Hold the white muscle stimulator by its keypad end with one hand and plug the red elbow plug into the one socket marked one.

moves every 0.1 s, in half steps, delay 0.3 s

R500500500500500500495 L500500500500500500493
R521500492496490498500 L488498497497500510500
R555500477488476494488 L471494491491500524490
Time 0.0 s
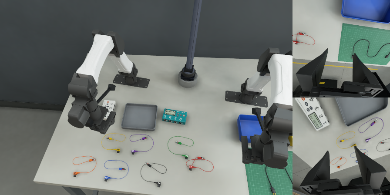C552 R441701379501600499597499475075 L585702341499600500597501475075

R598498455480456490500 L447490485483500545500
R636492432470438483493 L422486478475500563490
R660494417463426480500 L404482474468500578500
R671496411459420475494 L391478474464500586492
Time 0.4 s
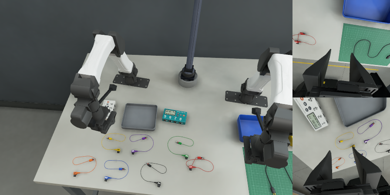C552 R445702378501600498598499480063 L584701341496600499597504476058

R675504408457416475500 L386474480461500591500
R677514404457414475500 L387468489459500595500
R676528402457414475500 L391464501457498597500
R674536399457414475500 L396458515455498598500
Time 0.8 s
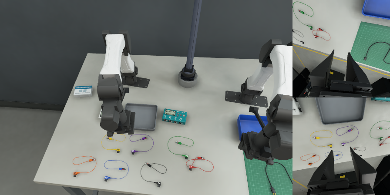C552 R468701368512598486598490516050 L574701341466593488592531475040

R672542400455414473500 L400450527454498599500
R673546402455414473500 L406442537453500597500
R669550405455416473500 L411434544451500596500
R662550410457418475500 L418426551450500594500
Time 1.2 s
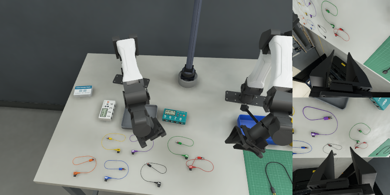C552 R493706356530593478583486554050 L562701347433570475574560471040

R645546420461426477500 L430420550453500587500
R623538434466436481500 L443416544454498576500
R592526452474452485500 L461414531458498561500
R556514471482468489500 L476420515465498543500
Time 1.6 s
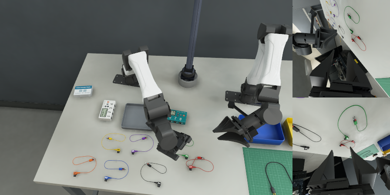C552 R517714344548585478555491583050 L551701358413535466547580463040

hold
hold
L498472494
hold
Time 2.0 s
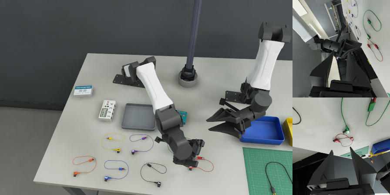C552 R530718337558579480534499594050 L545695364407507463526584452040

hold
hold
R509502496499496498481
R530514487
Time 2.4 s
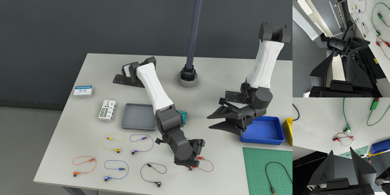C552 R530718337559578480532500595050 L545691364407501463522582448040

R552530479498494497479
R559546482499494498500
R552554486502494499500
R536548491
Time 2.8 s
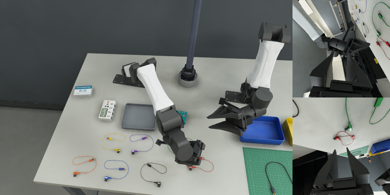C552 R532718335560577479531501595021 L545690364407501463522582447040

R520540493
R509534498
R506530498
R506522498
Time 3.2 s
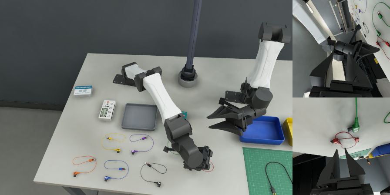C552 R540726333561577481528501596020 L545690364407501463522582447040

R505520496
R505518496
hold
hold
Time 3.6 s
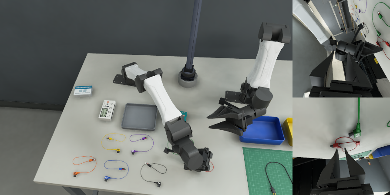C552 R540728333561577482528500596020 L545690364407501463522582447040

R505520496
R505524496498500501480
hold
hold
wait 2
